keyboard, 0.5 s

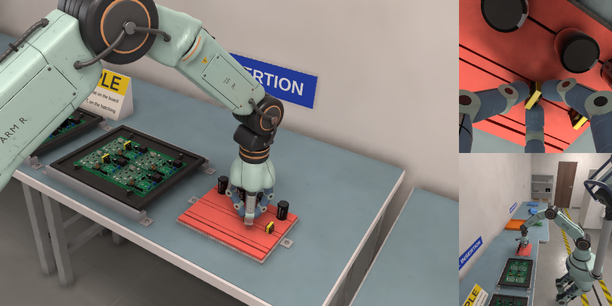R 71 648 778, 0 100 1, 84 0 -54, 15, tips 0 -15 146, 13 7 147, -14 7 147. Base. Camera 682, 2 54 84, 100 -4 0

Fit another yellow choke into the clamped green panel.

> a30 r40 w29 x15
